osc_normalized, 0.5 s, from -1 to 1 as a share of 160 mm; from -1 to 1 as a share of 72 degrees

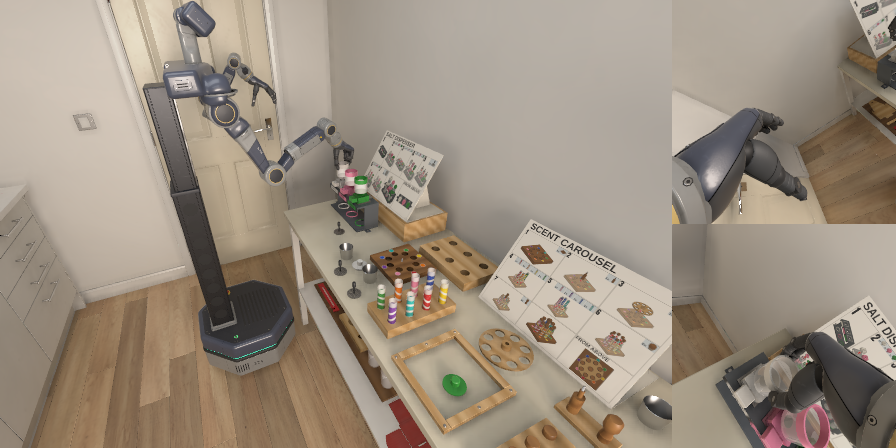R 585 -104 230, 0 0 -100, 89 45 0, 51, tips 15 14 124, 24 79 125, 6 79 125, -10 40 60, -21 40 54. L 352 369 465, 0 0 -100, -100 0 0, 96, tips 15 12 123, 21 -106 124, 4 -106 125, -13 -107 122, -28 -104 102. Base. Camera -32 -1483 803, 33 79 -51, 91 -40 -4

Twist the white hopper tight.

[-0.001, -0.001, -0.003, 0.008, -0.002, -0.767, 0.25, 0.000, 0.000, 0.000, 0.000, 0.000, 0.000, 0.000, 0.000, 0.000, -0.005, 0.010, -0.013, -0.003, 0.009, -0.013, 0.000, 0.000, 0.000, 0.000, 0.000, 0.000, -1.00, 0.000, 0.000, 0.000, 0.000, 0.000, 0.000, 0.000, 0.000, 0.000, 0.000, 0.000, 0.000, 0.000, 0.000, 0.000, 0.000, 0.000, 0.000]
